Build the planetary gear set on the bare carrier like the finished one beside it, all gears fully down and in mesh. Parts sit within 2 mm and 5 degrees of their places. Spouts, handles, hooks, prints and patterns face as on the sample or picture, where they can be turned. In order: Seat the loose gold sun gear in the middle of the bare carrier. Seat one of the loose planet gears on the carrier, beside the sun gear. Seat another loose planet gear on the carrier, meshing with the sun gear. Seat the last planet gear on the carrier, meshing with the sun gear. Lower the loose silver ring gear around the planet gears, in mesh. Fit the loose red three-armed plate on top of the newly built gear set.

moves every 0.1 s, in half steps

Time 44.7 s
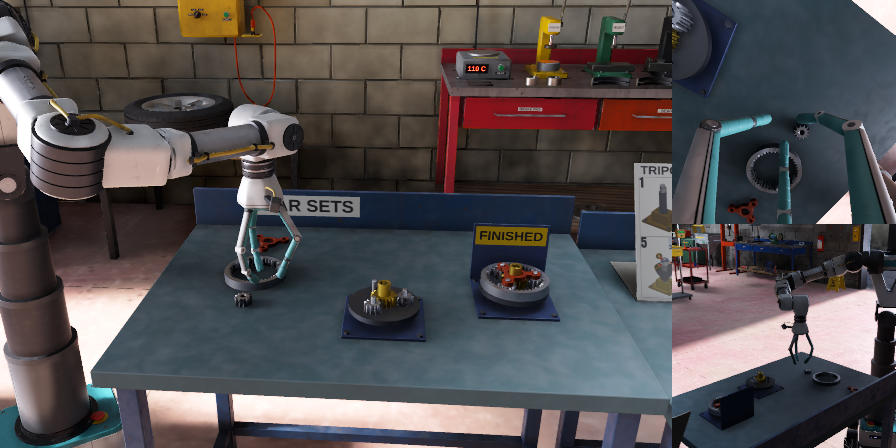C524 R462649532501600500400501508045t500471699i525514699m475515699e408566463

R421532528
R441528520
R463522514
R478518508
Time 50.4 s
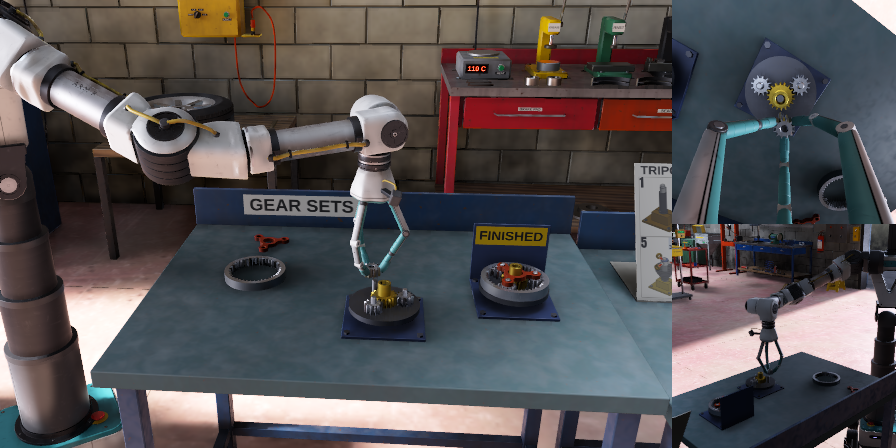C524 R517644529499600500400499509026t500481699i517509699m483510699e432573497

R510506498
R503502501
R498500501499500498500
R496498501
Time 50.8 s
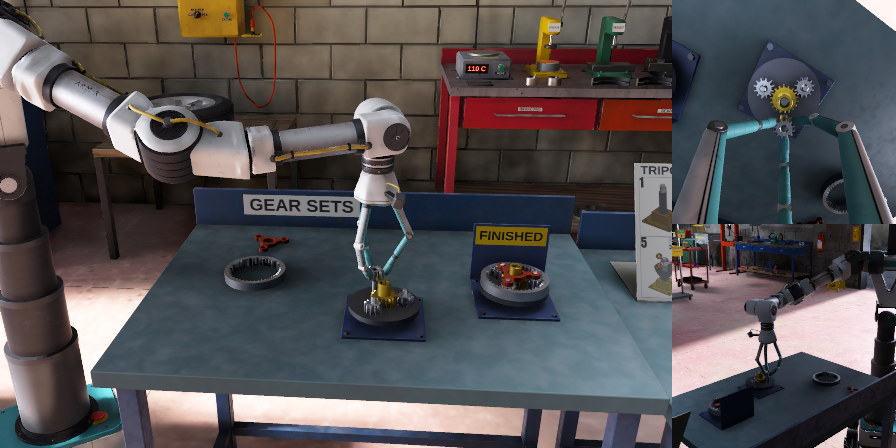C524 R519645528500600500401500510026t500481699i517509699m483510699e433572499

Ri483490494
hold
hold
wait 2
R494494500
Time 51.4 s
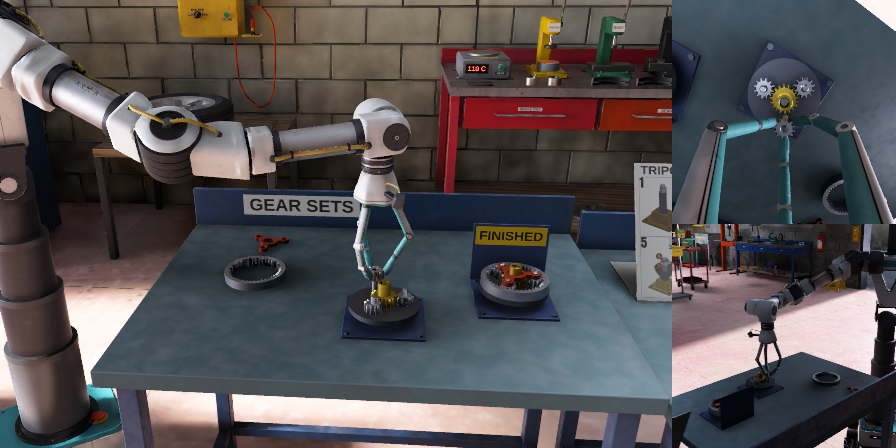C524 R519645528500600500401500510026t500481699i517510699m483510699e433572499

hold
hold
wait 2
R496498501
R496502501500502500500m514491495
